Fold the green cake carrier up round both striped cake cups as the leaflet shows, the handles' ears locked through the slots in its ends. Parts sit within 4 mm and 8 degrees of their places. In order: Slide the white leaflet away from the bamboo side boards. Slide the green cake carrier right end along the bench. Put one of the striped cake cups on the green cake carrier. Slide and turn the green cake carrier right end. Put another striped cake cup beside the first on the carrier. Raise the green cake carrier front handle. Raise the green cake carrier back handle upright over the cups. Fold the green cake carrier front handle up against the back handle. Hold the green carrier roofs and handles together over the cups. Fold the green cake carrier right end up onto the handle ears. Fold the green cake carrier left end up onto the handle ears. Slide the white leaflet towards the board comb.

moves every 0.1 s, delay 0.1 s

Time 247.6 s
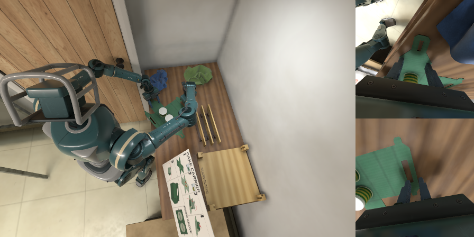C566 R529790409500600500578500562022e519703342 L471793409527590466579499561056e389711422

R500516500
R500508500
hold
R500504500499500500479
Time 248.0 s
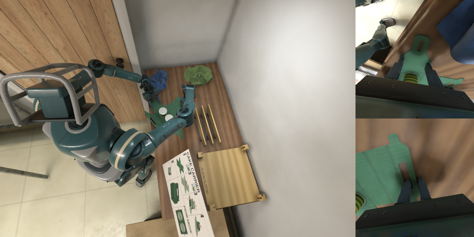C566 R529795409500600500578500563021e517706343 L471793409527590466579499561056e389711422

hold
hold
R499504499500500500500
R499498499502500496500
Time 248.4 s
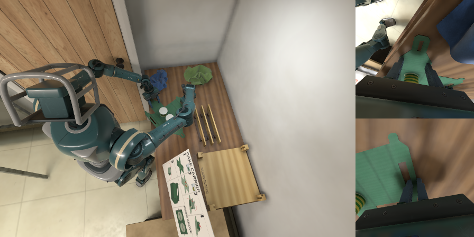C566 R529795409500600500578500563013e517706343 L471793409527590466579499561056e389711422

R499488499507500490500e514473489
R498478498510500486500e518465482
R496474496511500485500e517470479
R494475495511500485500e514478479
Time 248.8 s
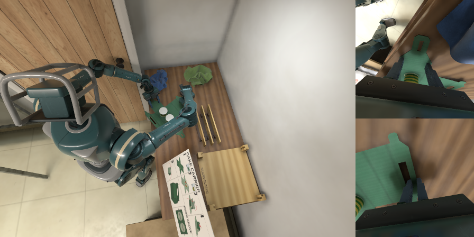C566 R528789409515598512576481562013e524695337 L471793409527590466579499561056e389711422

R492476495512500485500e511487482
R490476494512500485500e508491484
R489477493512499485500e507494487
R488479492511499485500
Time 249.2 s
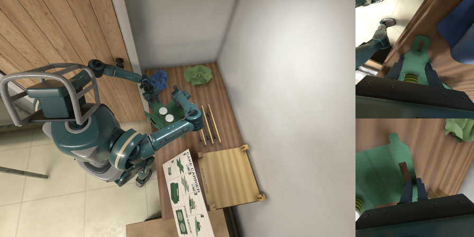C566 R525778406537588530569452555013e528690330 L471793408527590466579499561056e389711422

R486481491511499485500
R485482490511499485500
R484484490511499485500
R483486489511500485500
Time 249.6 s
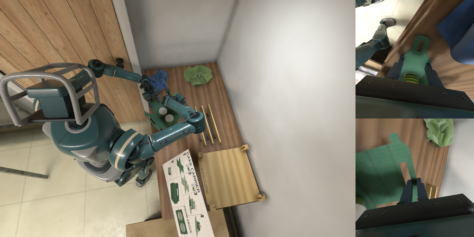C566 R520769402556570545555429544013e529690329 L471793409527590466579499561056e389711422

R481487488510500485500
R484491490508499489510
R491497495503499495509
hold
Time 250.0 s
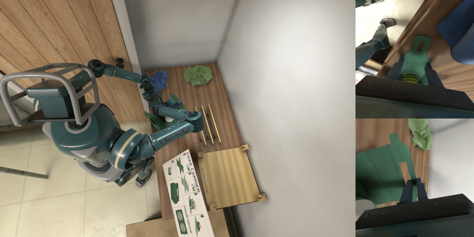C566 R514764397566551555540414532020e527693331 L471793409527590466579499561056e389711422

hold
R500501499498500503540
R498500496495500507540
R500501495491500511540e506487489
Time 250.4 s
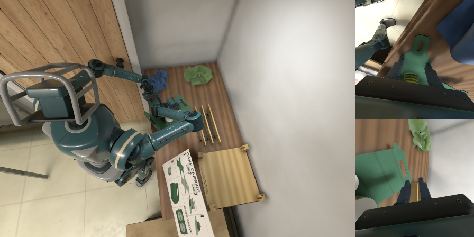C566 R514764397565554553542416534031e528692330 L471793409527590466579499561056e389711422

R505506498489500514540e505485488 Le501502499
R510509501488501515540
R511510502488501516540
R510510502488500516533
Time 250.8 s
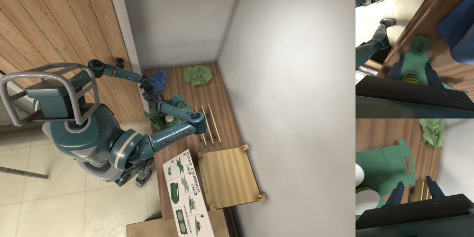C566 R516767396553573542557432546067e530687325 L471793409527590466579499561056e389711422

R510509502489500516500
R510509502489500516500
R510508502488500516500
R510508501488500516500
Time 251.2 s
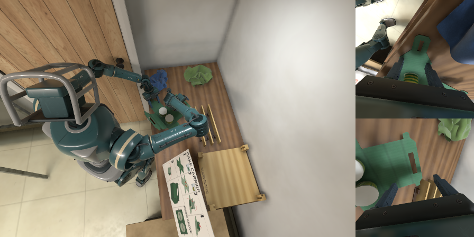C566 R520771397535590528570456556096e531685323 L471793409527590466579499561056e389711422

R509508501489500515500
R508510501489500515500
R507511501488500516500
R506514501488500516500
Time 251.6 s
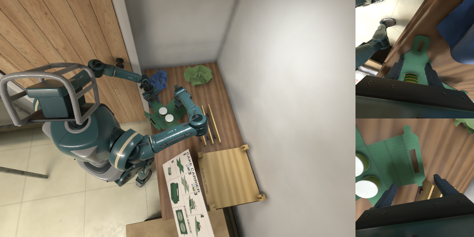C566 R524774398514598511577482562096e530688326 L471793409527590466579499561056e389711422

R504518501488500516500
R501516501491500512500
R500509501496500506500
hold
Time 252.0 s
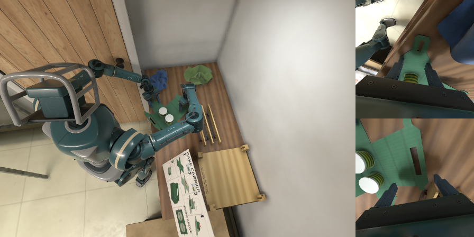C566 R525780398495600496578507563096e527695332 L471793409527590466579499561056e389711422

hold
hold
R491487494501500500480
R480476487504500501500
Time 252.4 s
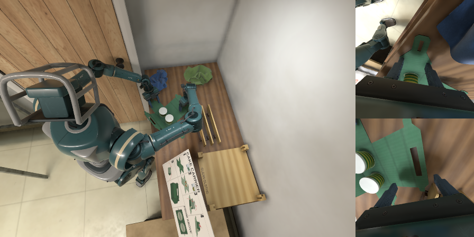C566 R524779397494600496578507563092e527694331 L471793409527590466579499561056e389711422

R469481482508500503500
R462497479510500505500
R458505478511501505500e511498467
R458506478511501505500e509499470
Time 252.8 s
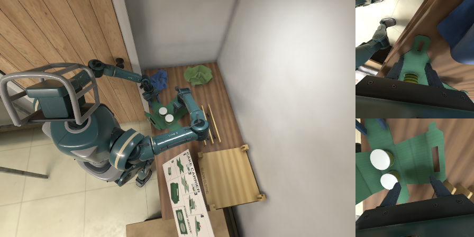C566 R509775388489599510578502563076e533690317 L471793409527590466579499561056e389711422

R459508477510500505500e506501474
R463510478507500504500
R477507486
hold
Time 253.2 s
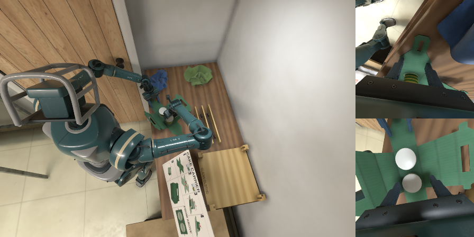C566 R495778379484597520578500563076e535691309 L471793409527590466579499561056e389711422

R499500500
R500500500
R500503500
R501516500
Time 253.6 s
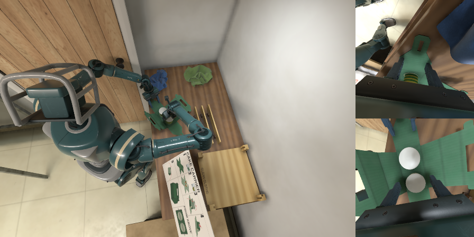C566 R495778379484597520578500563076e535691309 L471793409527590466579499561056e389711422

R501528500
R500529500
R500523501
R500512500
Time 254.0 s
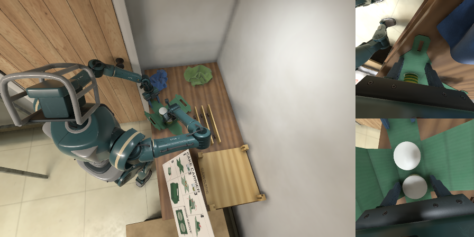C566 R495789379484597520578500563076e534697312 L471793409527590466579499561056e389711422

R500504500
hold
R500500500500500500479
hold
hold
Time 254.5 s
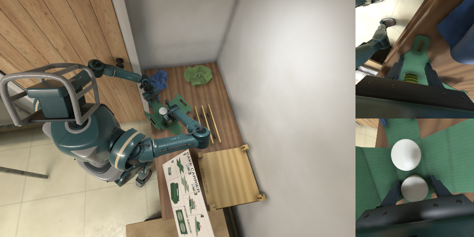C566 R495790379484597520578500563072e534697312 L471793409527590466579499561056e389711422

hold
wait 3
R500499500
R499499500
R499499500
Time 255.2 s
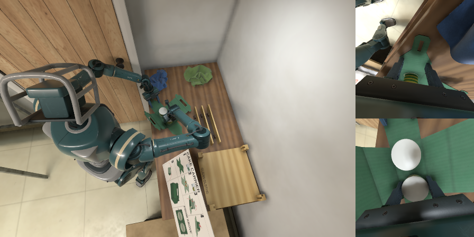C566 R495789379484597520578500563059e534697312 L471793409527590466579499561056e389711422

R499500500
R499501500
R499502500500500500516
hold
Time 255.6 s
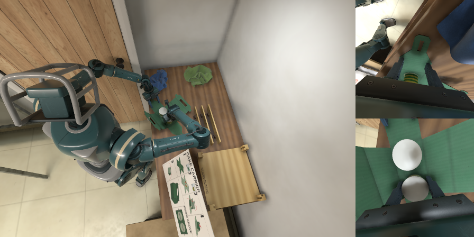C566 R494790379484597520578500563059e534697312 L471793409527590466579499561056e389711422

hold
hold
R501497500
R501480500
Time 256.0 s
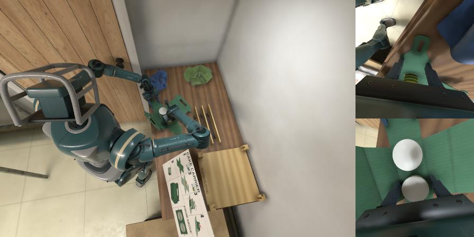C566 R494790379484597520578500563075e534697312 L471793409527590466579499561056e389711422

R504463502500500500522
R516465510497500499500e501480500
R530478518493500497500
R540489523490499496500
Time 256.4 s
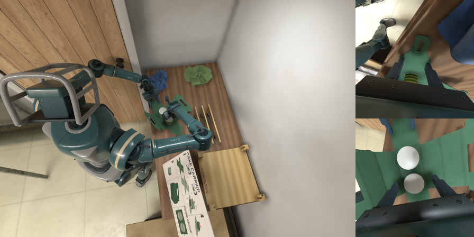C566 R498777382485597517578501563096e535690312 L471793409527590466579499561056e389711422

R543495524489499496500
R543496525490500496500
R542499524491500496500
R536509520492500497500
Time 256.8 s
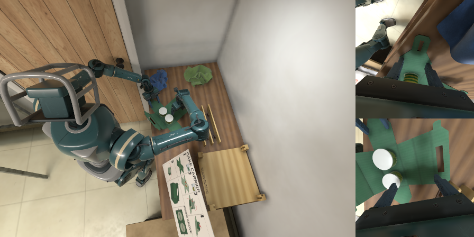C566 R516775392491600503578505563097e531690325 L471793409527590466579499561056e389711422

R527520515494500497500
R515517509
hold
R502501500
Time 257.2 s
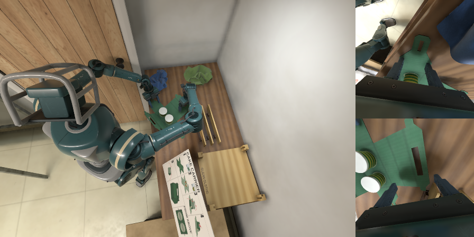C566 R525780398494600496578507562097e527695332 L471793409527590466579499561056e389711422

hold
hold
hold
R501501501
hold
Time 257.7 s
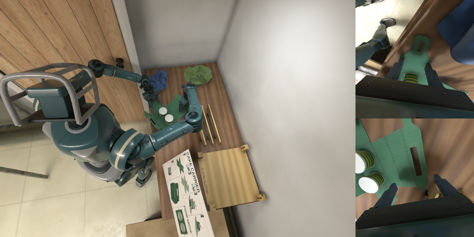C566 R525780398495600496578507562097e527695332 L471793409527590466579499561056e389711422

hold
hold
R497514498
R493524495500500501491
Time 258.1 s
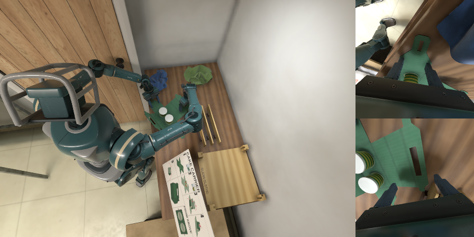C566 R525782398495600496578506562097e527696332 L471793409527590466579499561056e389711422

R490512494504500504500
R490489497510501506478
R490477497513501507500e514486469
R488477497513501508480
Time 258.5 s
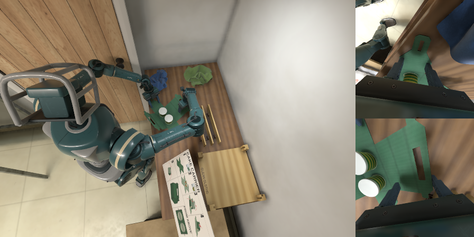C566 R521781396487599508578505562075e531695324 L471793409527590466579499561056e389711422

R488478497513501508500
R488480496513500508480
R488481495514500508500
R486482494514500508480
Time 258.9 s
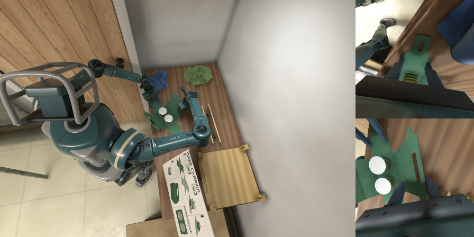C566 R516772394476593526578502563047e535693310 L471793409527590466579499561055e389710422

R485484493513500508500
R485486493512500507479
R492492496508500505500
R499497500503500502477
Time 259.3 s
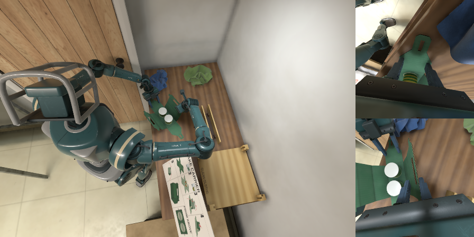C566 R511766391467585541578500563017e536694298 L471793409527590466579499561056e389710422

R503500503
R502499502
R501498501
R497498498
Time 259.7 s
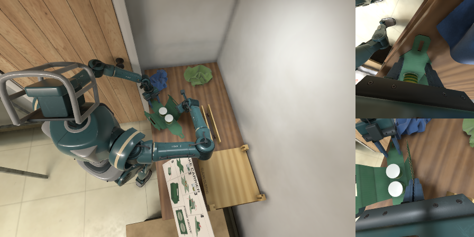C566 R511766392467585541578500563002e536694299 L471793409527590466579499561056e389710422

R489499492
R481501485
R472505479
R467511475
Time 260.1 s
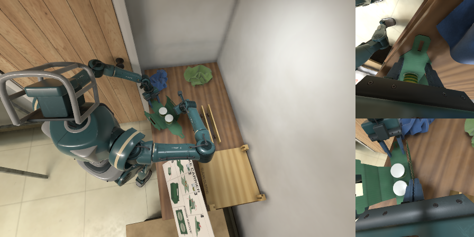C566 R505764387468585542578498562002e537693294 L471793409527590466579499561056e389710422

R468517475
R471520478
R478519482
R485516487 L499500499501500501540
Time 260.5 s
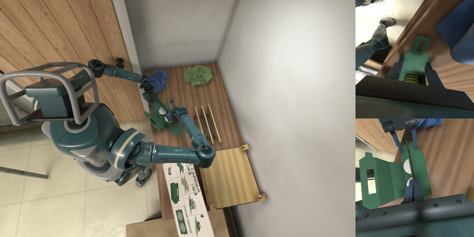C566 R493771378468585542578499562002e536695290 L471793409528590466579499561056e389710422

R498505498e501499501 L498483496507499503540
R509496506e501496504 L496463492514498505540
R510494506e501495502 L489455485517498505534
R504498502 L480461478517498504500
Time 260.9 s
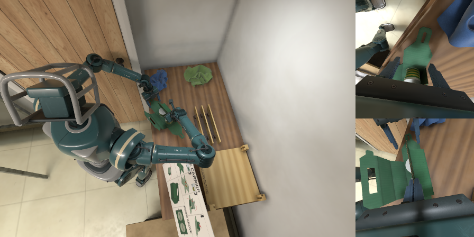C566 R495770379467585542578499563002e537694291 L469781405523595481578493562084e390695424

L473469472516498504500
L473472469515498502500
L487478465510500496500
L505483463505501490500
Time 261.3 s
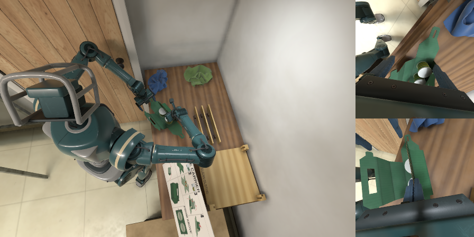C566 R495770379467585542578500563002e537694291 L460769391522597501577482561100e393676422

L519487462501502486500
L525489464498503484500
L517493476498502489500
hold
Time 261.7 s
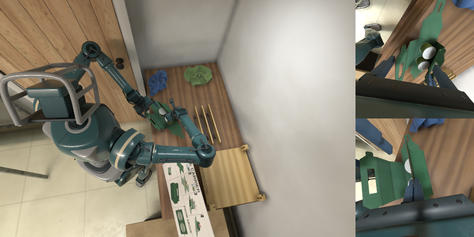C566 R495770379467585541578500563002e537694291 L468765377540592500574467559100e398677420

L501500499
hold
hold
hold
L511499507495503495500e493502504
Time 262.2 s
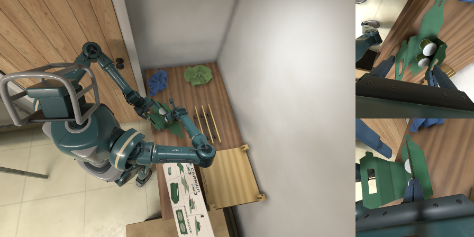C566 R495770379467585542578500563002e537694291 L469765377541591500574467559100e398677420

L521497513490505491500
L523499514487505492500
L521502511487504496500
L521505510486503501500e497524504
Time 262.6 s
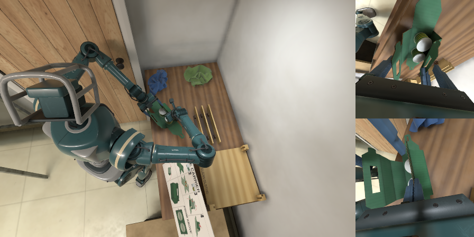C566 R495770379467585542578500563002e537694291 L477764382549585483574469559100e393681423

L521507509484502507486e499539503
L518508506483502510500e503543499
L515506504483502509471e506538495
L513504503486502506500e508527493
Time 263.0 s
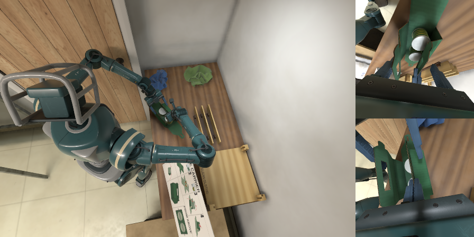C566 R495770379467585542578500563002e537694291 L485767387540584462578491563078e394697423

R502501501 L510502503490501504500
R511495507 L507500502
R519489513500500500522 L503500501499500500500
R515490510
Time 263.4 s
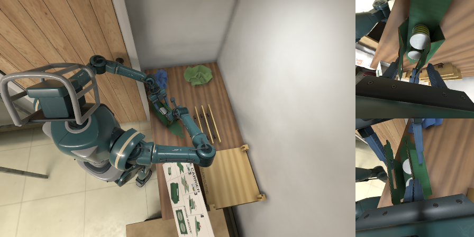C566 R499768382467585541578500563006e537693292 L488768388536581454578500562066e397701421

hold
hold
hold
hold
R501498499499500500500 L500500500500500500490
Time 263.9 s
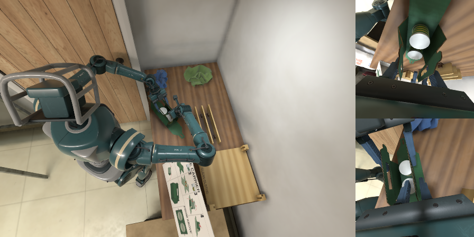C566 R500767383467585541578500563024e537693292 L488768388537581455578499562067e396701421

R507485490494500496500 L500500500500500500490
R514473479490500492522 L501501500500500500490
R516479472487500490500 L500502500500500500490
R514494468486500490500 L500503500500500500490
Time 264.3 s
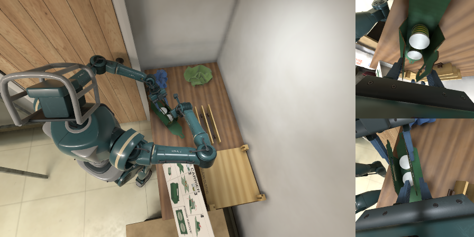C566 R505759375476592531578500563033e537689288 L488768388537581454578499562048e397702421

R513506466485500490500 L500504500500500500490
R514511464485500490500 L500505500500500500490
R514514465486500489500e499496497 L500506500500500500490
R513517468487500490500 L500506500500500500490
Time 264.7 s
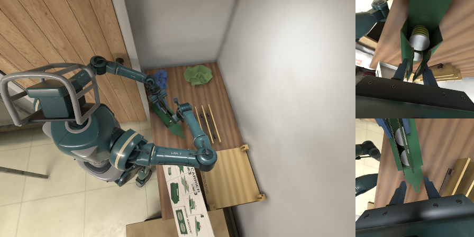C566 R511763361491599512578500563046e536687285 L488770388537581454578499562029e397703421

R512527472490500493500 L500506500500500500490
R513539476493500496500 L500506500500500500490
R513546480496500497500 L500506500500500501490
R510544484497500498500 L500505499500500501491
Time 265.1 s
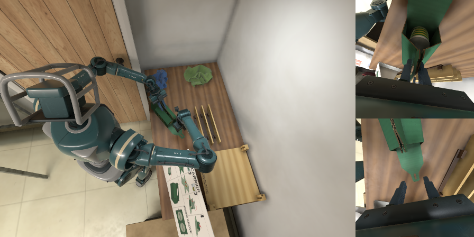C566 R517778351499600501578500563046e536691285 L488771388537581454578499562010e397704420

R506528490 L500503499500500500495
L499502499500500500491
L499500500
L499499500
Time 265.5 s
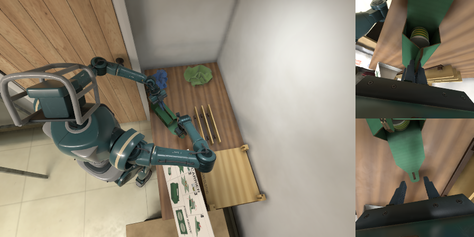C566 R518785349500600500578500562046e536693286 L488771388537581454578499563005e397704420

L500499500
hold
hold
hold
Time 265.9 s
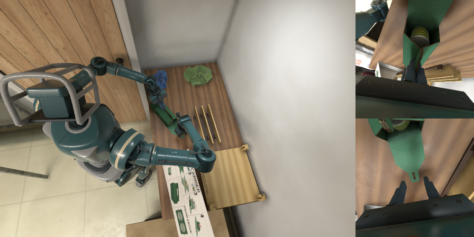C566 R518785349500600500578500562046e536693286 L488771388537581454578500563004e397703420

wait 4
R499513500
R499526500
R500528500e501508515
R500520500e501503511
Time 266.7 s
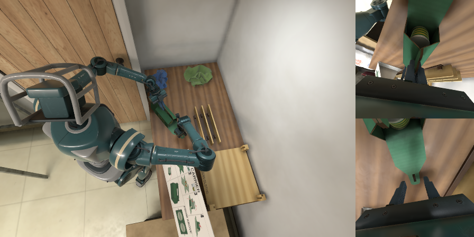C566 R518791349500600500578501562046e536695290 L488771388537581454578500563004e397703420

R500510501e500503507
hold
R500503500500500500479
hold
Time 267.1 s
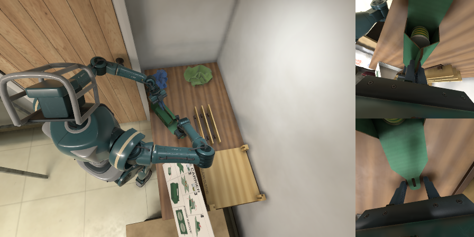C566 R518795349500600500578500562044e536696291 L488771388537581454578499563004e397703420

hold
hold
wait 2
R500498500
R499491500
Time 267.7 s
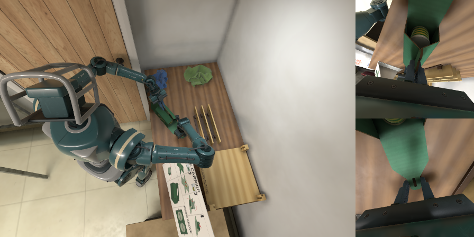C566 R518795349500600500578500562030e536696291 L488771388537581455578499563004e397703420

R498481502
R496472506
R493469511
R490469515
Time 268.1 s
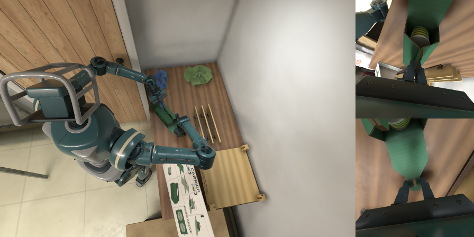C566 R517786350500600500578500562031e537693289 L488771388537581455578499563004e397703420

R488473518
R486477521
R486482521e501492520 Le500501500
R486487520
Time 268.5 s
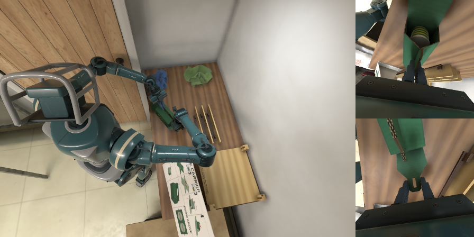C566 R511775357500600499578500563030e537689294 L488771388537581455578499563004e397703420

R490492516
hold
hold
R501500501
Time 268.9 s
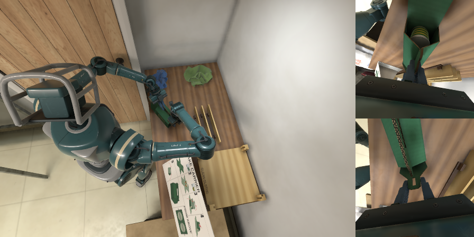C566 R508772361500600500578500563030e537688299 L488771388537581455578499563004e397703420

hold
R498499504
R494498509
R492497512 L500501500
